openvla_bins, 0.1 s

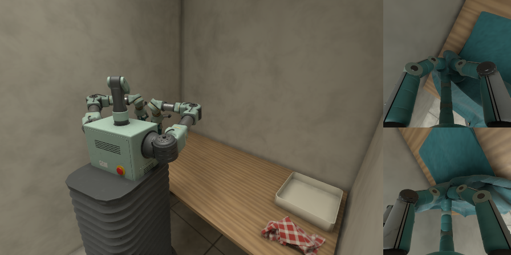R -250 -8 1359, -5 57 82, -37 75 -55, 3, tips 0 -11 143, 7 4 142, -9 3 143. L -414 -68 1512, -6 57 82, 99 -8 13, 4, tips 0 12 144, 9 -3 144, -7 -7 143. Base. Camera 1531, 2 -93 -36

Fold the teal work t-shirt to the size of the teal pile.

129 129 129 128 128 128 28 128 128 128 128 128 128 128 128 128 129 129 129 129 128 127 33 128 128 128 128 128 128 128 128 128 128 128 128
